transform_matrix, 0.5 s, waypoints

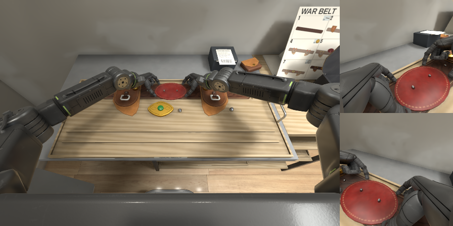R 586 -71 24, -9 58 -81, 99 15 0, 42, tips 12 1 104, 12 74 105, 5 38 54, -9 35 48, -18 35 44. L 587 60 25, -11 -56 -82, -98 21 -1, 43, tips 12 -1 104, 11 -75 105, 5 -38 54, -9 -35 48, -18 -35 44. Base. Head 0 58. Camera 124 0 552, 53 0 -85, 0 -100 0
right matrix: -0.126 0.988 -0.087 0.586 0.802 0.153 0.577 -0.071 0.583 0.003 -0.812 0.024; gripper: 0.042; thumb: 0.012 0.001 0.104; index: 0.012 0.074 0.105; middle: 0.005 0.038 0.054; ring: -0.009 0.035 0.048; little: -0.018 0.035 0.044
left matrix: -0.178 -0.977 -0.113 0.587 -0.803 0.211 -0.557 0.060 0.569 -0.008 -0.822 0.025; gripper: 0.043; thumb: 0.012 -0.001 0.104; index: 0.011 -0.075 0.105; middle: 0.005 -0.038 0.054; ring: -0.009 -0.035 0.048; little: -0.018 -0.035 0.044
base: 0.000 0.000 0.000
head: -0.002 1.011

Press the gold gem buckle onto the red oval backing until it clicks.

right matrix: -0.131 0.988 -0.078 0.586 0.807 0.152 0.571 -0.079 0.577 0.012 -0.817 0.026; gripper: 0.048; thumb: 0.013 -0.002 0.104; index: 0.013 0.080 0.105; middle: 0.005 0.037 0.059; ring: -0.009 0.034 0.052; little: -0.017 0.033 0.047
left matrix: -0.182 -0.977 -0.113 0.587 -0.796 0.214 -0.567 0.068 0.578 -0.014 -0.816 0.027; gripper: 0.050; thumb: 0.012 0.003 0.104; index: 0.012 -0.082 0.105; middle: 0.005 -0.037 0.060; ring: -0.009 -0.034 0.053; little: -0.018 -0.032 0.048
